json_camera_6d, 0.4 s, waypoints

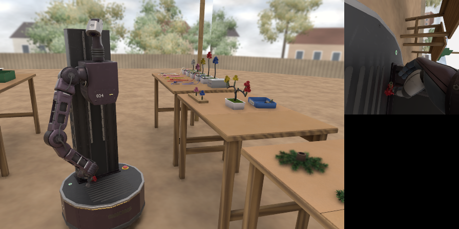R -514 389 1501, 14 51 85, -97 -12 23, 30, tips 13 18 105, 17 61 105, 3 61 105, -10 61 102, -24 63 92. Base. Camera 1119, 2 -96 -29
{"arm": {"position": [-0.514, 0.389, 1.501], "rotation": [-0.219, 0.849, -0.480, -0.966, -0.121, 0.227], "gripper": 0.030, "thumb": [0.013, 0.018, 0.105], "index": [0.017, 0.061, 0.105], "middle": [0.003, 0.061, 0.105], "ring": [-0.010, 0.061, 0.102], "little": [-0.024, 0.063, 0.092]}, "base": [0.000, 0.000, 0.000]}

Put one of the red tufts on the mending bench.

{"arm": {"position": [-0.513, 0.394, 1.509], "rotation": [-0.219, 0.850, -0.479, -0.966, -0.121, 0.227], "gripper": 0.030, "thumb": [0.012, 0.018, 0.105], "index": [0.017, 0.061, 0.105], "middle": [0.003, 0.061, 0.105], "ring": [-0.010, 0.061, 0.102], "little": [-0.024, 0.062, 0.092]}, "base": [0.000, 0.000, 0.001]}
